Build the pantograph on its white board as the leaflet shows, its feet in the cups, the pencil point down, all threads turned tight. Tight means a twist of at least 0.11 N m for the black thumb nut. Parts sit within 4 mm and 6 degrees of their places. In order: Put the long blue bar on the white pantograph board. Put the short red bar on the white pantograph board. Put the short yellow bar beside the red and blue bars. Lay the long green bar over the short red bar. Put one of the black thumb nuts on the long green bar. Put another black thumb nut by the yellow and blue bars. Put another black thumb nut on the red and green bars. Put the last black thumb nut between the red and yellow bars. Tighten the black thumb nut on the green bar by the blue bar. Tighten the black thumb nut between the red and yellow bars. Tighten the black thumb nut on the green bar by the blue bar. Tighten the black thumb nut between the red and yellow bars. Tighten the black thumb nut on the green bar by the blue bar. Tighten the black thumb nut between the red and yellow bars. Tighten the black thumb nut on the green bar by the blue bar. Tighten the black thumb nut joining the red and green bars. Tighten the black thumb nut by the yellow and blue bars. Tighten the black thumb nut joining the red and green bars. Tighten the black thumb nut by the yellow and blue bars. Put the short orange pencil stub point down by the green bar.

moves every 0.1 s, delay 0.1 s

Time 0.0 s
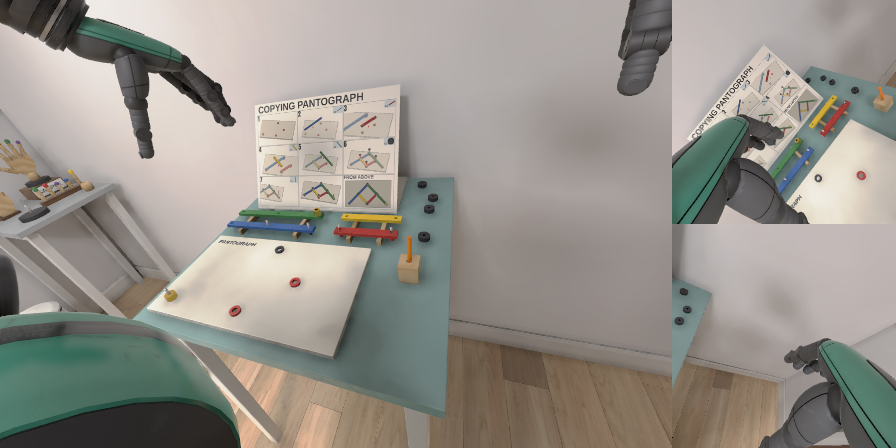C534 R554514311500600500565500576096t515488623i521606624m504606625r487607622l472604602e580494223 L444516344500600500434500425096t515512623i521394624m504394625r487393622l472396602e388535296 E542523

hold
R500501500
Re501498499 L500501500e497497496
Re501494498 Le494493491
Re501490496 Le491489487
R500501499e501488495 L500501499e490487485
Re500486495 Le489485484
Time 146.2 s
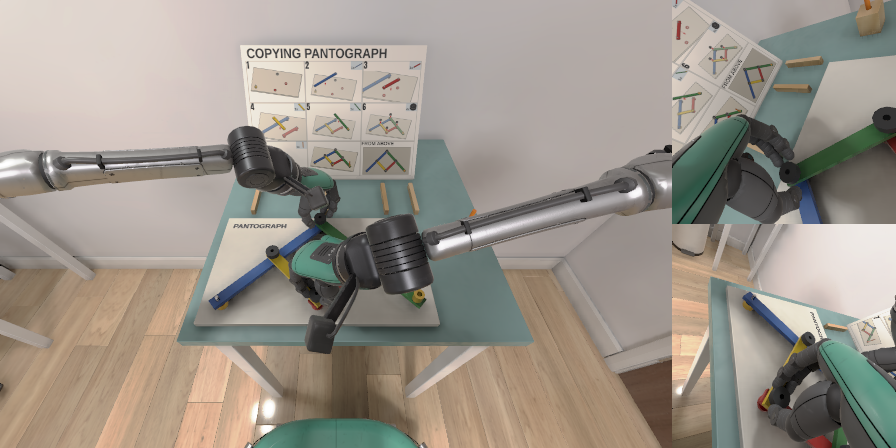C550 R490603300501600500426500567017t515531624i523562625m506564625r490542556l478541551e590528290 L488603343499600499442499419030t515475624i524431625m506430625r490460566l478461560e400536286 E500540

R500501501500554499500 L501500501500456500500
R500500501500554499500e449514517 L501499501500456501500
R501501501499552499500e450514513 L500500500500457501500
R501501500500547499500e455505510 L500500500500459501500
R501500500500531499500 L500501500500472501500
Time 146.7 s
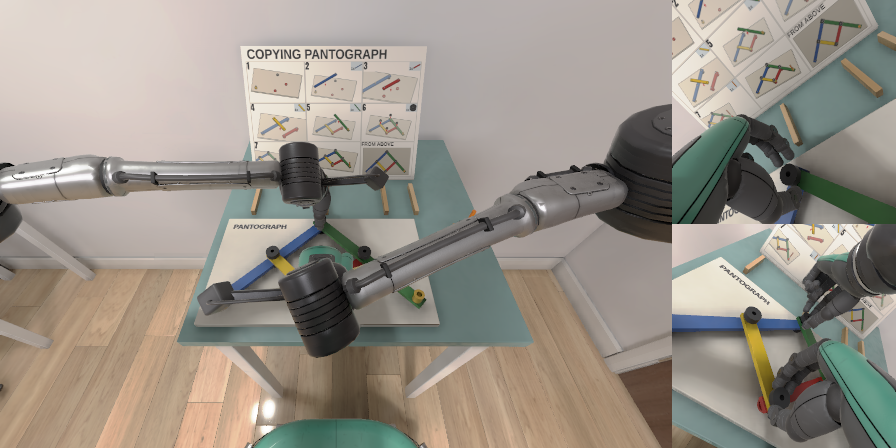C550 R490603301499600500508500600017t515531624i523562625m506563625r490543556l478541551e569538298 L488603344500600500512499401030t515475624i524431625m506430625r490460566l478461560e411539292 E500540

Rt501511497i500496499m500495498e486497502 L501499500500487501500
hold
hold
Rt501510497
hold
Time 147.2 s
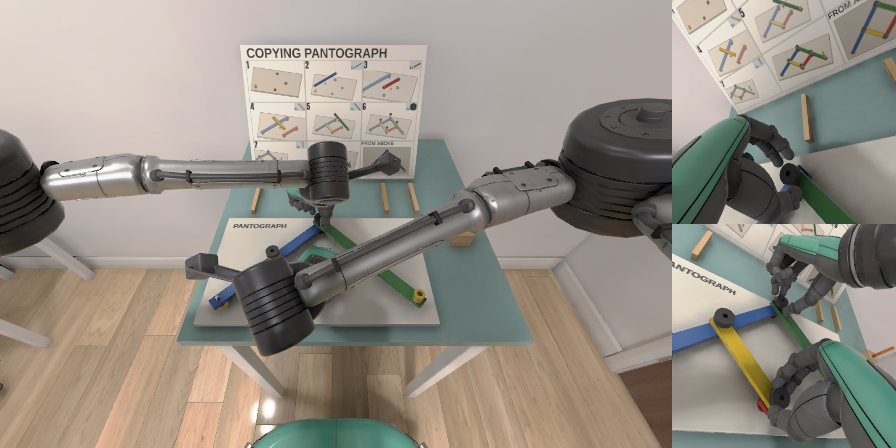C550 R490603301500600500534500594017t515530624i524561625m506563625r490543556l478541551e561537299 L488603343500600500537500407030t515475624i524431625m506430625r490460566l478461560e417541295 E500540

Ri499497499 L500501500
Rt501511497
Rt501512497i499496499
Rt501513497m500494498
Rt501514496i499495499
Rt501513496
Rt501507498i499497499m500497499 Lt500497500i499504500m500504500
R500501500500501500500t500501500i500500499m500499500 L501500500t500497500
Rt500499500i500501500m500501500 Lt500497500i500504500m500504500
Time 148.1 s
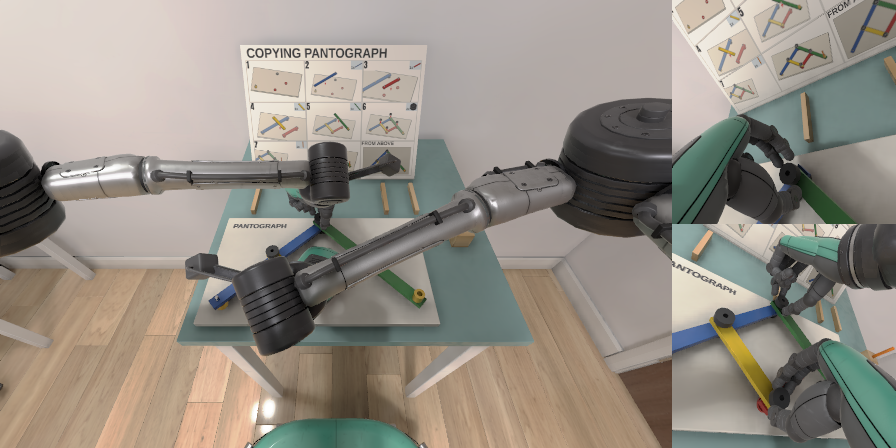C550 R490603301500600500534500594017t515530624i523562625m507563625r490543556l478541551e561537299 L488603343500600500537500407027t515474624i524432625m506432625r490460566l478461560e417541295 E500540

Rt500499500i500502500m500502500 Lt500498501i500504500m500504500
R500500500500492500500t500498500i500503501m500503500 Lt500498501
R500499500499475500500t500498500i500503500m500503500 L500499499t500497500
R501498500500461500500t500496500i500505500m500504500r500499502l500499502e533479495 L500499499499509499500t500496499
R501498499500455500500t500496500r500499504l501498505 L500500500499529499500t501484495i499508498m500507497r500500498l501500498
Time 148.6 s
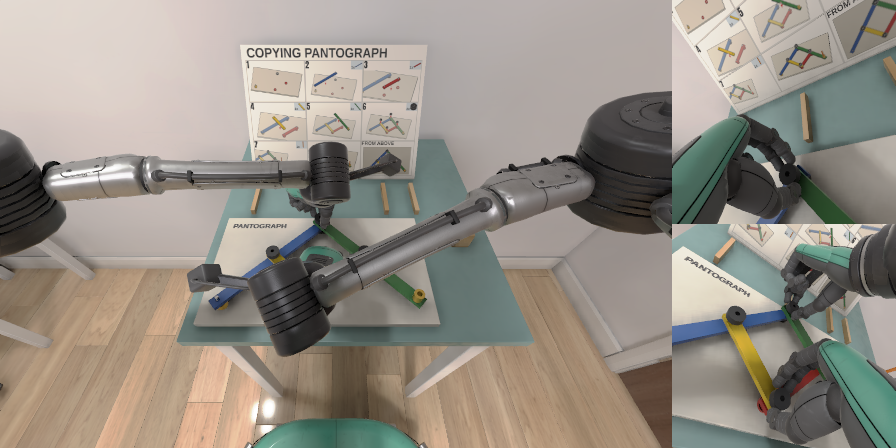C550 R490603301501600499507500600025t515526624i524566625m507567625r490543556l478541551e568533298 L489603343500600499533499406020t515471624i524436625m506436625r490460566l478461560e416541294 E500540

R500498498500455500500i500503500r500497505l500499504 L499500500500545500500t502477491i498512496m500511495r500500497e465491485
R499499499500455500500t500499500r500498506 L499500499501552500500t501482494i499510497m500509496l501500497
R500499500500454500500i500501500r500500504l500500502e537483484 L499500499500551499500t501481494i498511497m500511496r500500497l501500497
R501499500500454501500m499500500r500501504 L500500500500548499500t501480493i498512496m500512495r500500497
R501499499500455501500r500500502e523479486 L499500500500543499500l500500498
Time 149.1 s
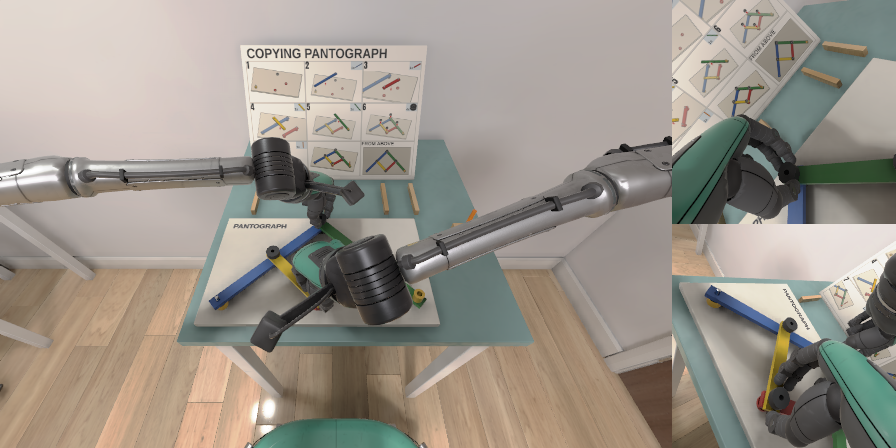C550 R490603301502600500440502580030t515524624i524569625m507569625r490541563l478540556e583527293 L488604343499600499460499408016t516468624i524438625m506437625r490460562l479461556e403538288 E500540

R500500499499457501500r500500502l500500502 L499500500500538499500t501482494i498510496m499509496r500500497l500500498
R500499500499461501500r500499501 L499500501500534499500t500485495i498509497m499508497l500500498
R499499501499466501500 L499500501500532499500t500486496i499508497r500499497l500499498
R500498502500471501500l501500501 L500500500500531499500t500487496l500499498
R500498502500474501500e496497501 L500500500500530500500i499508498r500499498
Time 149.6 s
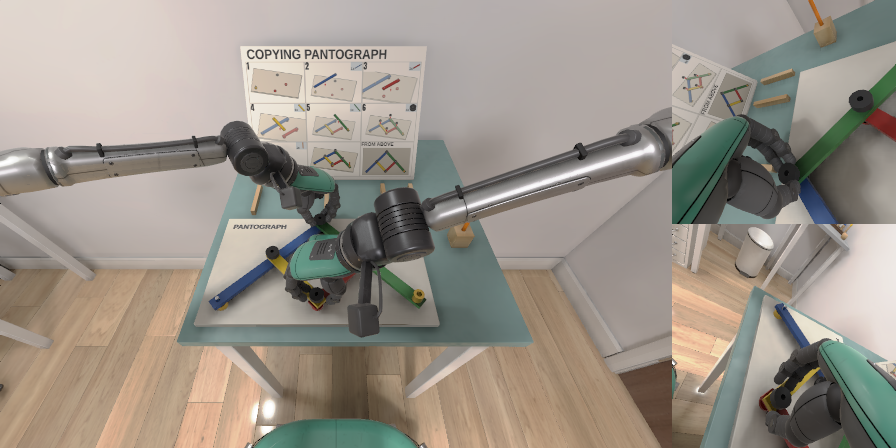C550 R490604300502600499403502523030t515524624i524569625m506569625r490540566l478540558e587514289 L488604344500600499414499449016t516469624i524438625m505438625r490460558l479460553e400536286 E500540

R500499502500474501500 L500500500500531500500t500489497i499506498m501506498r500499498l500499499
R500501500500470500500l500499501 L500500500500536500500t499492498i499505499m501505499l500499499e516512509
R500500500500464500500 L500500500500542500500m500505498r499499499
R500500499500459500500 L500500500500548500500r499498499l500499499
R500500500500456501500e484529510 L500501500500552499500t500490497
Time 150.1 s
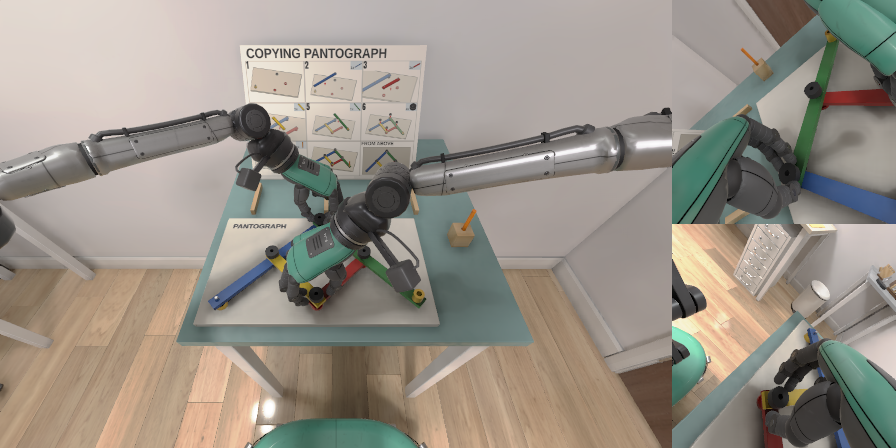C550 R490603300502600499405502470030t515524624i524569625m506569625r490540566l478539559e587522291 L488603344499600500400499510017t515469624i524438625m506437625r490458556l478459551e406542289 E500540

R500499500500455501500 L500500501500553499500m500506498
R500499500500455500500e468513513 L500500501501553500500i498506498e558497518
R500500500500454500500 L501500500501554501500
R499500500500457500500e463505511 L501500500501551501500t500489497
R500500500500472500500 L501500500500533501500
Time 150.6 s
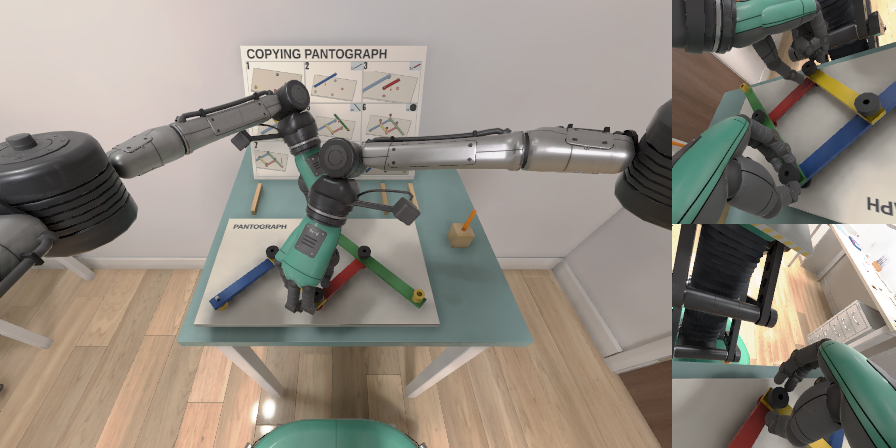C550 R490603301500600499454500411030t515524624i524569625m506569625r490540566l478539559e575533296 L488604344501600500448500585017t516469624i523438625m506438625r490457556l478458551e432544298 E500540

R500500500 Lt499488497
L499500500501503501500i499507498
hold
Lt499492498i500504499m500504499
Rt500503500i500498500m500497500 Lt500494499i500503499m500503499
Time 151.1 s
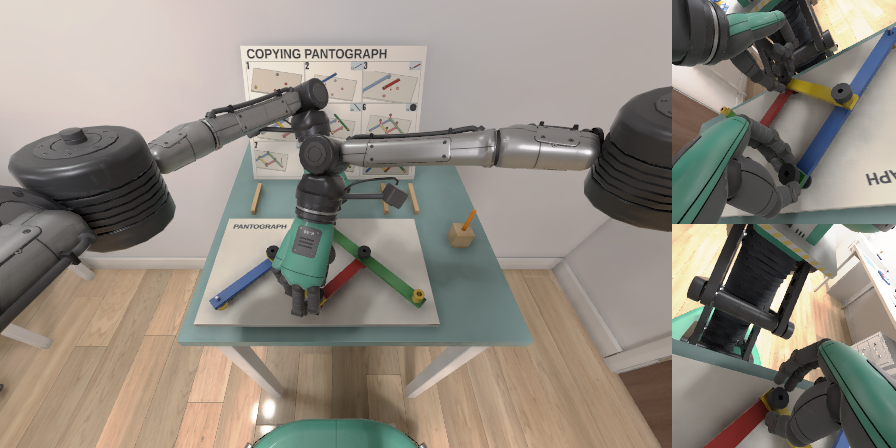C550 R490603301501600499469500405030t515524624i524569625m506569625r490540566l478539559e569534298 L488603344500600500466500594016t515470624i524439625m506438625r490457556l478458551e443543299 E500540

Rt500505500i500496500m500495500 Lt500498500i500501500m500501500
R500500500501500500500t500505500i500496500 Lt500501500i499500500m500500499
Rt500505500i500496500m500496500 Li499499500m500499500
Rt500504499i500499500m500498499 L500500501500497500500t500502500i499498500m500498500
Rt502518495i499492498m500492497r500501498l501501498 L500499501500483500500t500502500i500497500m500497500
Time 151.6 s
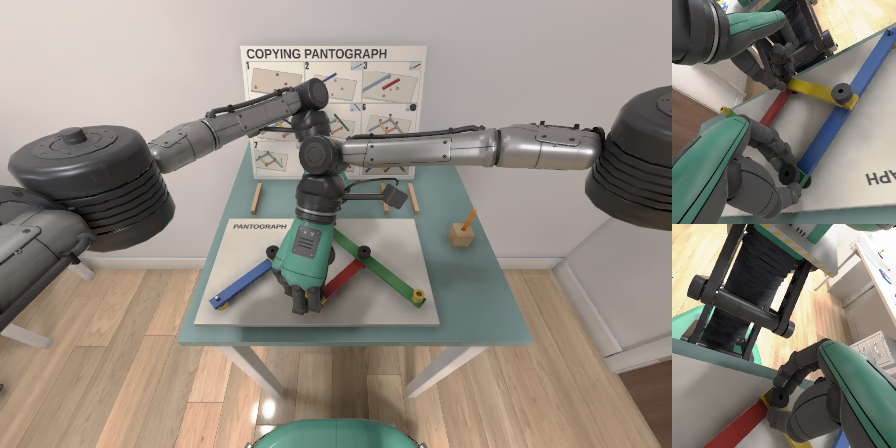C550 R490603301501600500469501405020t515529625i524565625m506564625r490540566l478539559e569534298 L488603344500600500466500594020t515471624i523437625m506436625r490457556l478458551e443543299 E500540

R500500500500503500500t503530487i498486495m500486493r500500497 L499499501500468500500t500504500i500494500m500495500r500501501l500501501e460501497
R500500500500520499500t503531487i498485495m499484493l501501497 L498499500500459500500i500494500r500501502
R500500500500540499500t502526490i498487496m499485494r500500497e533494491 L499498499500457500500i500496500r500502506l501502505
R501500500500551500500t502518494i499491497m499488496r500500497l500500498 L500498499500457500500i500499500m501499500r500501504l501501504
R501500499500553501500l500500498e538483485 L501499499501457500500r500502507l501501506e454498485
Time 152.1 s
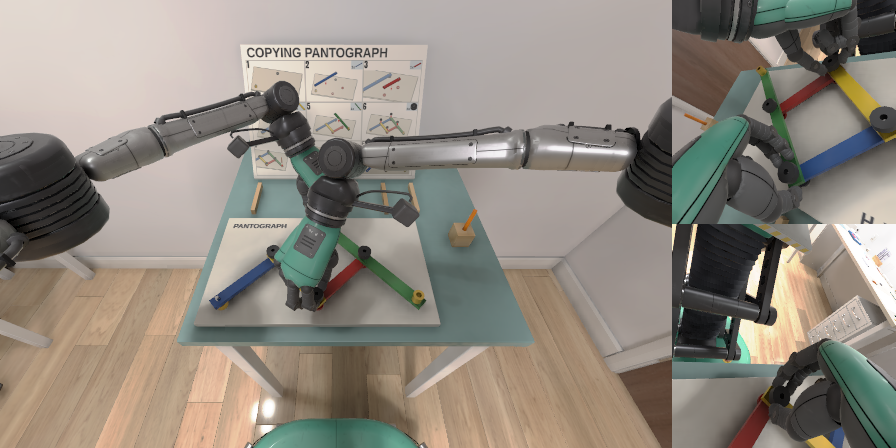C550 R490603300502600500431502428015t514533624i524563625m505563625r490540562l479540556e579531295 L488603344499600500415499553030t515475624i523430626m506431625r490459560l478460555e421544295 E500540

R501500499501549501500t502517494m501490497r500500497l500500498 L500499499501456499500r500501505
R500500500501545501500t502515495i498493498m501491497l500501498 L499499499500457499500l501501504
R500500500500540501500t502513496i498495499m500492497r500501497l500501498e508466492 L499500499500457499500r500500502l500500502e469489485
R500500500500536501500t502511497m500493497l500501498 L500500500501459499500
R501500499500531500500i499495499m500492497r500501498l500501498e489463497 L500499499501463499500
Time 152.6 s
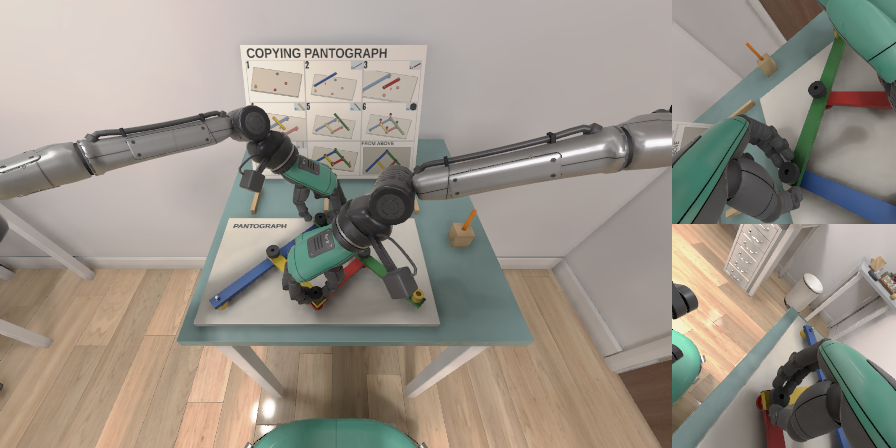C550 R490604301502600500400502496017t515532624i523563625m506564625r490541558l478541553e586516290 L488603344499600500402499481030t515475624i523430626m507431625r490460566l478461559e403539288 E500540

R500501498499528500500t501510497e498486498 L500499499500467499500e491493495
R500501499499529500500r499501499l500501499 L501500500499468500500e494484497
R500500499500533500500i500497499m499493498 L501499500500467500500
R500501500500539500500t502511497r500501499 L501501499500465500500
R500500501501545500500t503512497r500501499 L500500499500462500500
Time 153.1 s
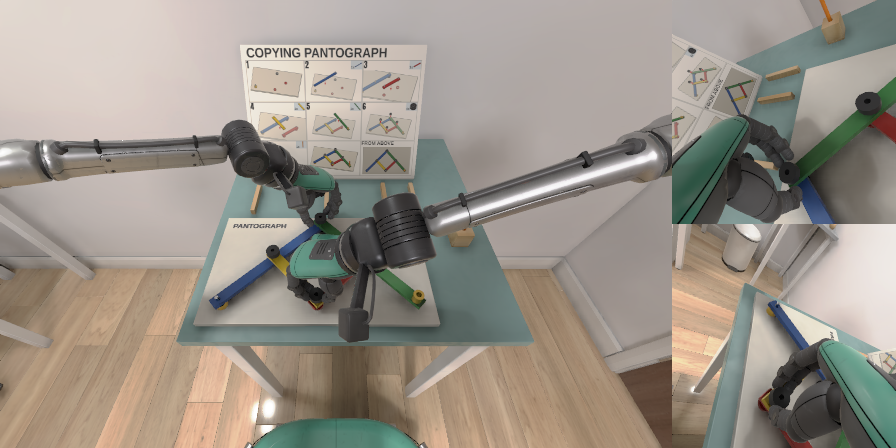C550 R490603300502600500410502543017t514531624i524562625m506564625r490542557l478542551e588516289 L488603344499600500424499435030t515475624i523430626m507431625r490460566l478461559e400533286 E500540

R500501501501550500500i499496499m500492497e483528512 L500499500500459500500
R499501501501553500500i499495499 L500499501501457500500
R499500501500554500500r500501500e458520518 L501499501501457500500
R500501501500554500500m500493497e452518517 L501500500500456500500
R500501501500552499500i499496498e450514514 L501500501500456500500
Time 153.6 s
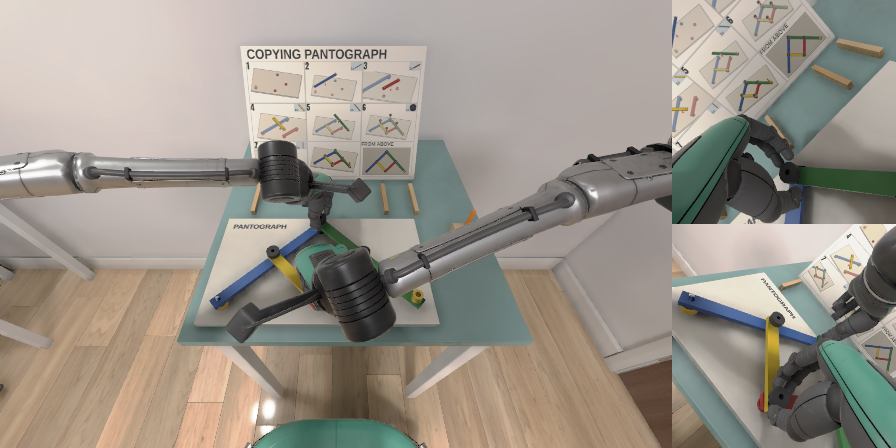C550 R490604301500600500475500597017t515531624i524563625m506563625r490543556l478542551e579530295 L488603344500600500485500401030t515475624i523430626m507431625r490460566l478461559e405536289 E500540

R500500500500550499500t501511497i499497499m500494498 L500500501500457501500e535505516
R500500500500537499500t501510497 L501500500500467501500
R501500500500519499500t501512497
Ri499496498 L500500499499495501500
Ri499496499
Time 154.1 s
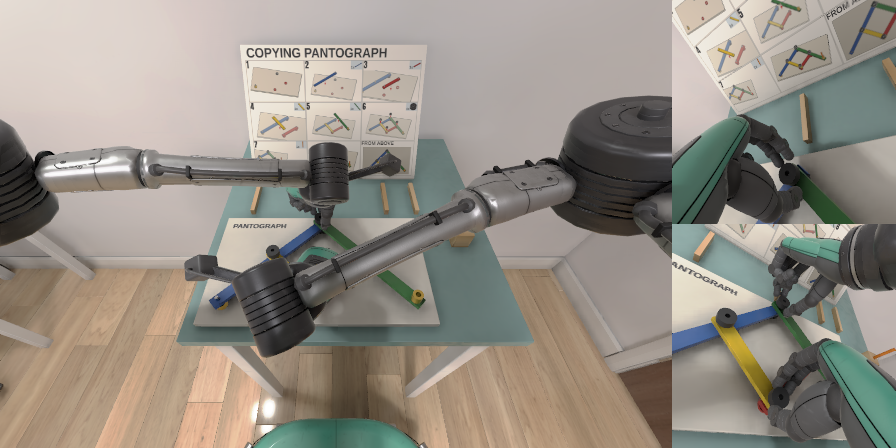C550 R490603301500600501534499594017t515531624i524563625m506563625r490543556l478542551e561537299 L489603344500600500537500407030t515475624i523430626m507431625r490460566l478461559e418538295 E500540

hold
Li500501500
Rt501505499i500498500m500497499 Lt500495500i500506500m500505500
Rt500499500i500500499m500501500 L501501501500500499500
Ri500501500 Lt500495500i500506500m500505500
Rt500499500i500502500m500502500 Lt500496500i500505500m500505500
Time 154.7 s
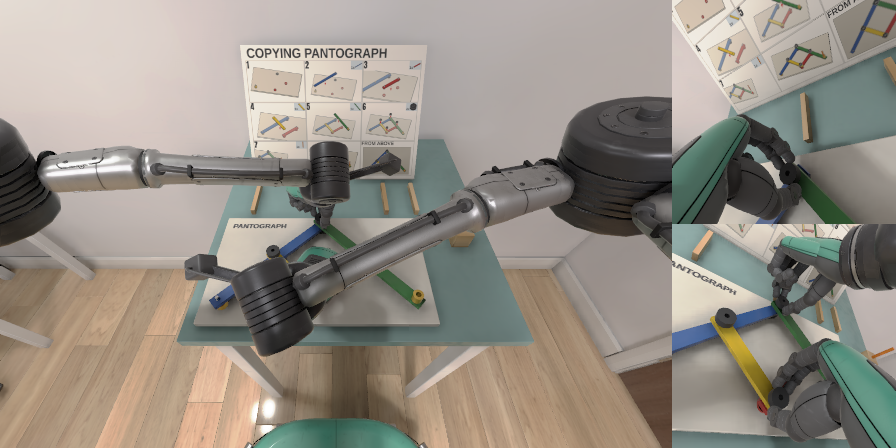C550 R490603301501600500534499594019t515529625i524563625m506564625r490543556l478542551e561537299 L489603344500600499537499407021t515472624i523435626m507435625r490460566l478461559e418538295 E500540

R500500500499490500500t500498500i500503500m500502500 Lt500499500i500501500m500501500
R500499499499475499500t500497500i500504500m500504500e519485498 Lt501484495i499508497m499507497r500500499l501500499
R500498499500463500500t500496500m500504500 L500500499499513500500t503470487i498514494m499513493r500500497l501500497
R501498499500459500500t500496500i500501500r500499501l500500501 L500500499500534500500t504467485i498516493m499515492
R500499499500459500500t500498500i500501500r500498503l501498503e537483490 L499500500500549500500i497516494m499516493r500500497e463492484
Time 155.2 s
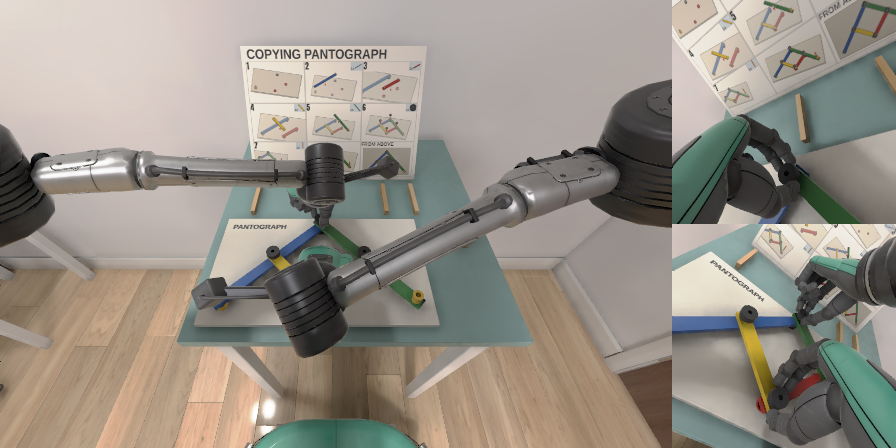C550 R490603301501600500498500600027t515525625i524567625m507568625r490543556l478542551e567533298 L488604344500600498526499403015t515468624i524438625m506437624r490460564l479461558e416538295 E500540

R500500499499459500500i500501500r500497504l501497504 L499500500500553499500t504467485i497518494m499517493r500500497l501500498
R500500500499459501500i500502500r500499506l500499504e534484486 L499500500500551499500l501499498
R501500500499459501500r500499505l500499502 L500500500500547499500t503470486i497518493m501515493r500500497l501499498
R501499500500460501500r500499503l500500502 L500501500500541499500t502473488i497515494m501512494r500499497l500500498e489492493
R501499500500460501500r500500502l500500502 L499501501500537499500t501477491i497512495m501510495l500500498
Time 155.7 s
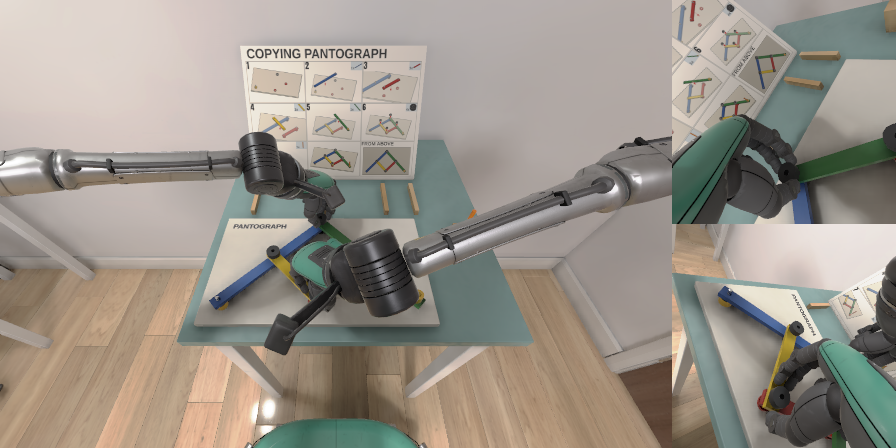C550 R490604300502600500428502569030t515524625i524569625m507569625r490540563l478540556e586523291 L488604344500600499438499422014t516468624i524439625m505439624r490460560l479460554e401534287 E500540

R500499500499462501500r500500502l500500502 L499500501500534499500t500480493i498510496m501508496r500499497l500500498
R500500500499466500500e494470497 L499500501500532500500t500482494m501507497l500499498
R500499501499470500500r500500502l501500501e490474499 L500500500500533500500i498510497r500499498
R500499502500473500500l501500501e495490500 L500500500500535500500l500499499
R500499502500473501500 L500500500500538499500t501480493i498511496m500509496r500499499l500499499
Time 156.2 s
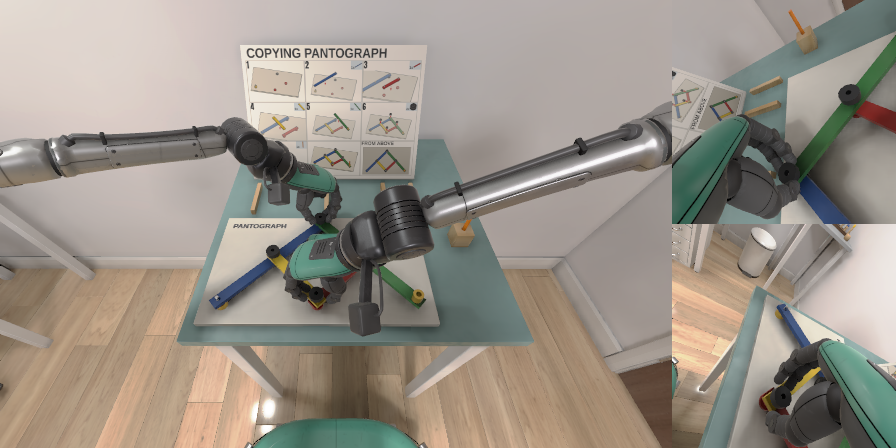C550 R491604300503600499403503522030t515524625i524569625m507569625r490540566l478540558e586513289 L488604344500600499407499463015t515468624i524438625m506438625r490459557l478459552e401535287 E500540

R500501501500473500500l500499501 L500501500500542499500t501478492i497512496m500510496r499498499
R500500501500470500500 L500500500500543500500t501477491i497513495
R500500499499466500500 L501500500501542500500t501475490i497514495m500511495
R501500499499462501500e494531507 L501500500501541500500m500512495e537504515
R500499500499460501500 L500500500500540500500t501474490
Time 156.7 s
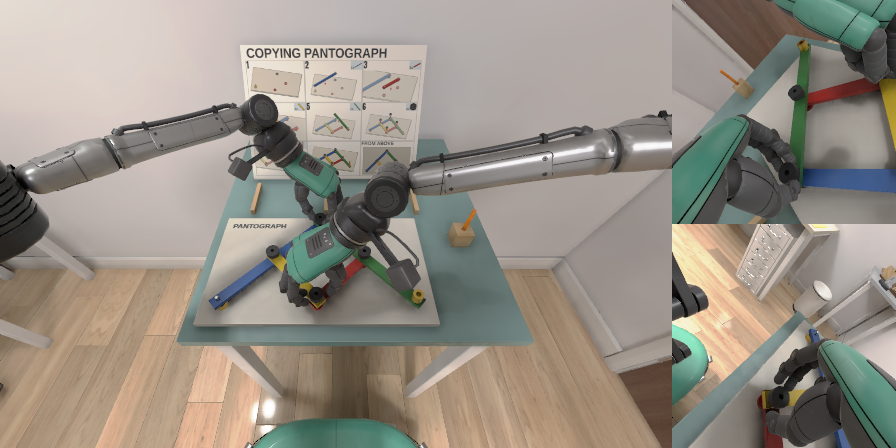C550 R490603300503600499405502470030t515524625i524569625m507569625r490540566l479539559e587523291 L488604344500600500406500533015t517468624i524438625m506438625r490457556l478458551e412543292 E500540

R499499500500459501500 L500500500500540500500t499474490
R499500500500459500500e472514512 L500501500500540500500
R500500500500459500500 L500501500501540500500t495475490m499509496
R500500500500459500500e465505511 L500500500501539500500t492477491i498514495
R500500500500469500500 L499500500500530501500t491478491m500507497
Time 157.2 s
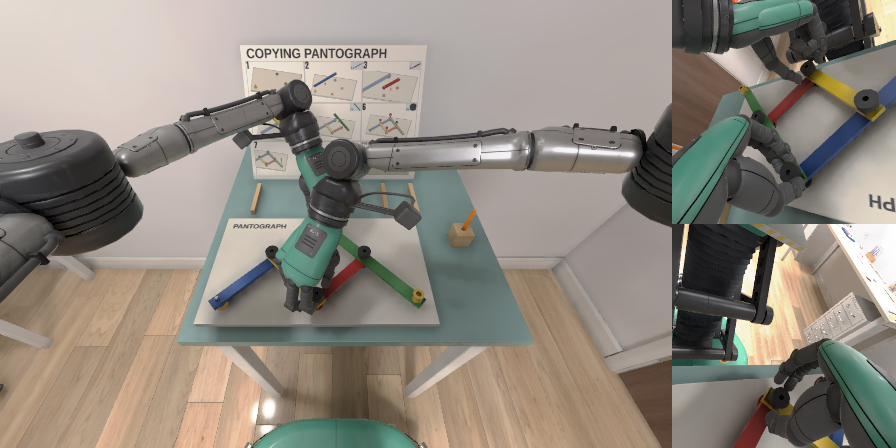C550 R490603300501600499448500414030t515524625i524569625m507569625r490540566l478539559e576533296 L489604344501600500448501585014t523468624i523437625m506440624r490457556l478458551e434544298 E500540

R500500500500484499500 L499500500500516501500t488479492m500506498
Lt486480492m501505498
Lt485480492i499514495m500504498
Rt500501500i500501501m500499500 Lt484480492
R499500500501500501500t500506500i500496501m500495500
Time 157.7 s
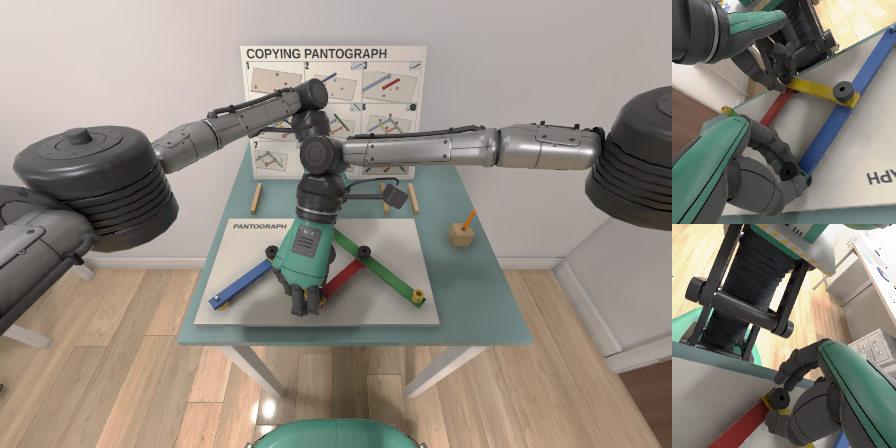C550 R490603301502600499468500405030t515524625i524569625m507569625r490540566l478539559e569534298 L489604344501600500466500594013t524467623i523437625m506441624r490457556l478458551e444543299 E500540

Ri500496500
Rt500506500i500493500m500495500
Rt500505500i500494500m500495500 Lt486480491m501509496
Rt501512497i499494499m500495498r500500499 Lt486478491m501511496
Rt503526490i498488495m499488494r500500497l501501498 Lt486478490i498514495m501511495
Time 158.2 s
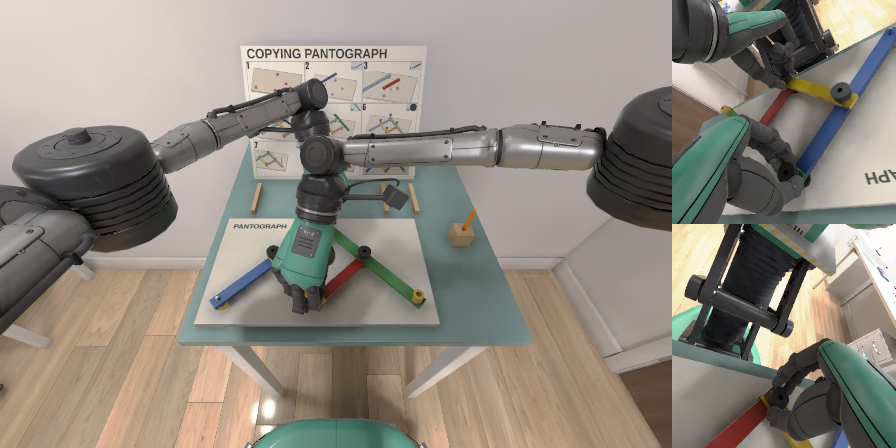C550 R490603301501600500468500405018t515530625i524563626m507564626r490540566l478539559e569534298 L488604344500600500466500594013t522466623i524438625m505439625r490457556l478458551e444543299 E500540

R500500500501514500500t504533485i497485494m499485492 Lt485477490
R500501500501536500500t502523491i498490496m499489495r500500497l501501497e532495491 Li497514495
R501500500500552501500t501516494i499493497m500491496r500500497 Lt486478491i497513496
R501500499500556501500r500500497l500500498e541483484 L501500500
R500500500500553501500t502519493i499491497m500490496r500500497l500500498 Lt486479491i497512496m501510496
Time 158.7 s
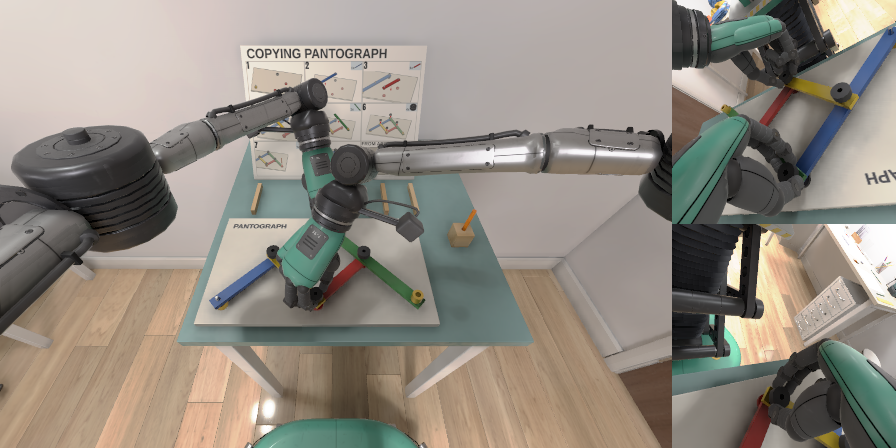C550 R490604300502600501419502441016t515532624i524562624m506564625r490540562l479540556e583530293 L488604344500600500466500594013t522466623i525439625m505438625r490457556l478458551e443543299 E500540

R499500500500548501500t503525490i498489496m499487494r500500497l500500498e520468488 Lt486481492i497511496
R499500500500541501500t504531486i498486495m499484493l500501498 Lt486482492m501509496
R500500499500533501500t504532485r500501497l500501498 Lt487483493i498511496
R500500499499528501500t504534484i497484494m499482492l500501498e492470497 Lt487484494i498510497m501508497
R500500498499527500500t505533485l500501498e499492498
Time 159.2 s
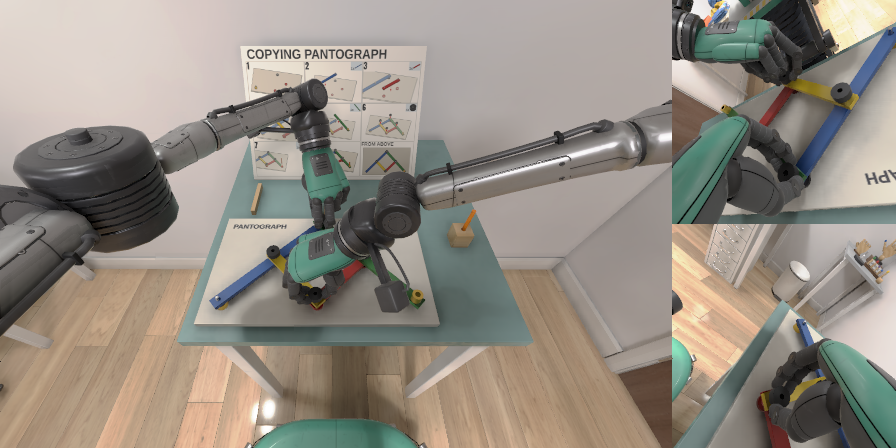C550 R490604301501600501400501501015t514533623i525561624m507564625r490541558l479541553e587517290 L488604344500600500466500594013t522467623i524439625m506438625r490457556l478458551e444543299 E500540

R500500499499527500500t505531486i497485495r499501499e511517498 Le502497500
R500500500500532500500t507530487i497487495m499483492
R500500501500539500500t507528488i498488496m500484493r499501499
R499500501501544500500t507525490i497489496m500485494r500501499
R499500502500545500500t506524491i498490497m500487495r500502499e486526510 Lt487485494i499509497m501507497
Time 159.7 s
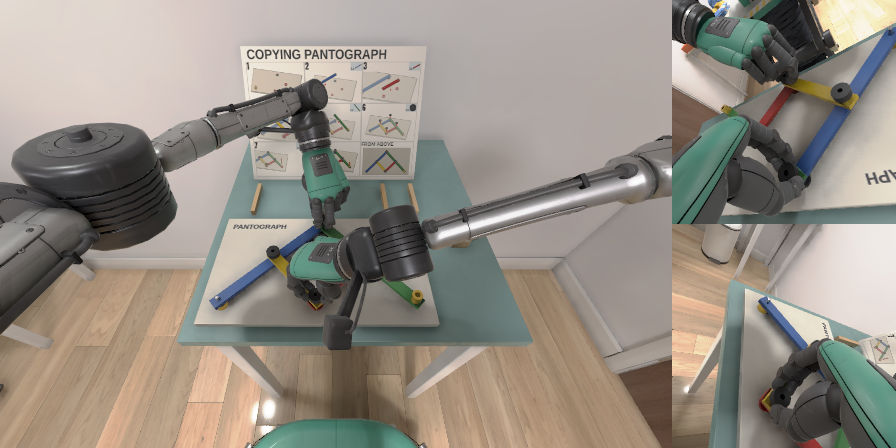C550 R490604300501600500416501554014t513533623i524561625m506563625r490542556l478542551e590523289 L488604344500600500466500594014t521467624i524438626m506438625r490457556l478458551e444542299 E500540

R500500501500545501500t506523492
R500500501500544500500t505522492i498490497e469517515 Lt487486494
R500500501500543500500t504521493m500488495 Lt487485494i498508497
R500500501500542499500t504520493i498490497e460513514 Lt487484494m500508497
R500500500500542499500t503520493i498491497m501489496e458511512 Lt487481492i497510496m500509496
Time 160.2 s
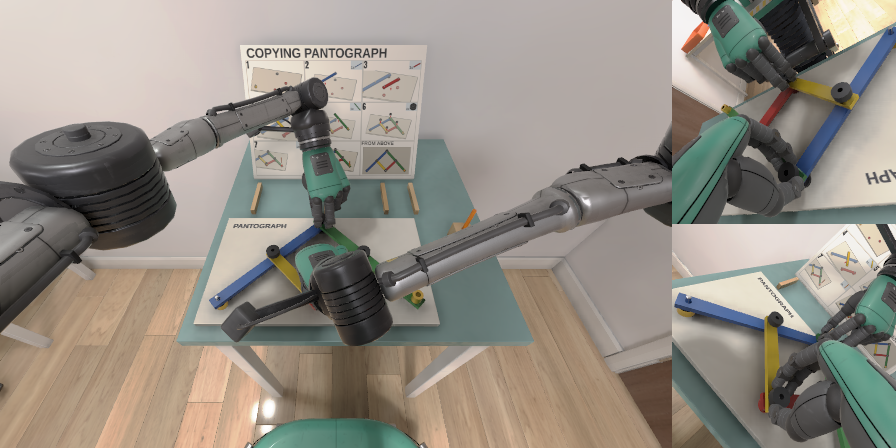C550 R490603300499600500483500599015t514532624i524561625m505563625r490543556l478542551e575535296 L488603344500600500466500594014t521467624i525438625m506438625r490457556l478458551e444542299 E500540

R500500500500542499500t504520493 Lt486479491i497511496m500510495
R500500500500534499500 Lt486478491i497512496m500511495
R501500500499519499500t507519493m499488495 Lt486477490i498513496m500512495
Lt486476489i498514495m500513494
Rt509518494i498493498 Li498513495
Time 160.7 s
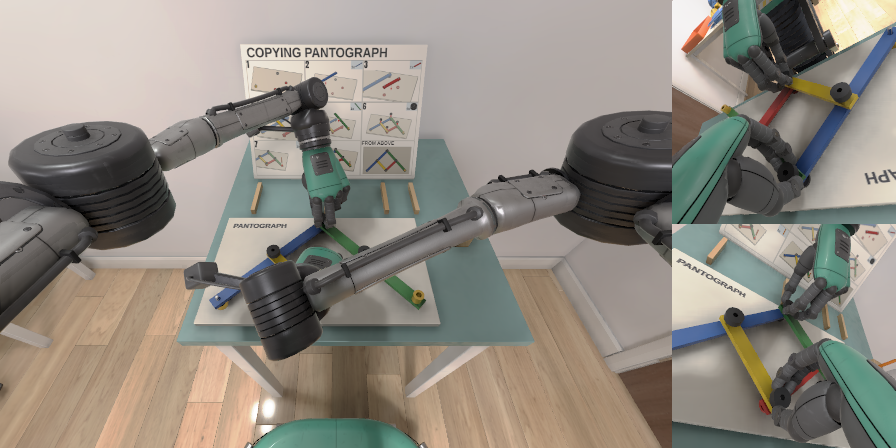C550 R489603300500600501527499596015t511532623i524561625m506564625r490543556l478542551e563540298 L488603344500600500466500594013t521466623i525439625m505438625r490457556l478458551e444542299 E500540

Rt510519494 Lt486478490i497512496m501512495
Rt510521493i498492497
Lt486479491i497510496m501511495
R502500500 Lt486480492m500510496
Lt487481492i498510496
